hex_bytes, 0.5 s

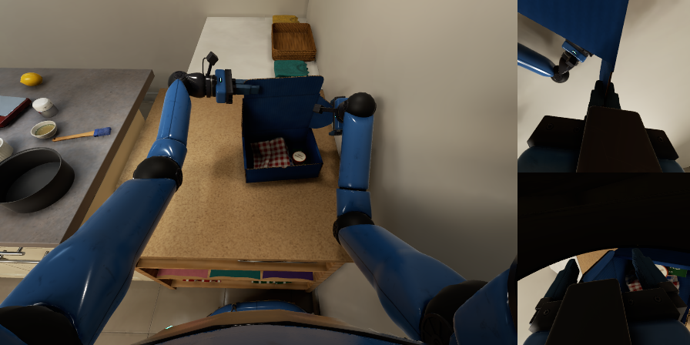R 269 557 635, 2 75 66, 4 66 -75, 92. L -12 432 640, 98 14 14, -11 -20 97, 6. Base. Head -3 54. Camera 752, 0 81 58, 100 0 0

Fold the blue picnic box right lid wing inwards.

76F9097788467A27F6064800800800800800800FF4800800800800800
